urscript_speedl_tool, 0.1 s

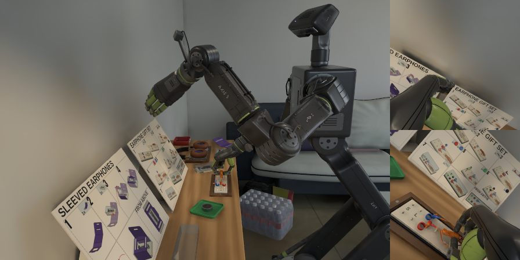R 97 536 1254, -16 99 0, -99 -16 2, 3, tips 17 33 106, 18 58 108, 7 44 64, -10 42 57, -22 41 52. L -101 134 953, -13 48 87, 87 -36 33, 96, tips 15 12 123, 21 -106 124, 4 -106 125, -13 -107 122, -28 -104 102. Base. Camera 567, -1 25 97, 100 3 0

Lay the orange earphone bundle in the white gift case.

speedl(in_tool([0.000, -0.009, 0.039, -0.20, -0.02, 0.10]), a=5) # right
rq_move(255) # right
set_thumb([0.000, 0.000, 0.000]) # right
set_index([0.000, 0.000, 0.000]) # right
set_middle([0.000, 0.000, 0.000]) # right
set_ring([0.000, 0.000, 0.000]) # right
set_little([0.000, 0.000, 0.000]) # right
speedl(in_tool([0.000, 0.000, 0.000, 0.00, 0.00, 0.00]), a=5) # left
rq_move(0) # left
set_thumb([0.000, 0.000, 0.000]) # left
set_index([0.000, 0.000, 0.000]) # left
set_middle([0.000, 0.000, 0.000]) # left
set_ring([0.000, 0.000, 0.000]) # left
set_little([0.000, 0.000, 0.000]) # left
set_base([0.000, 0.000, 0.00])
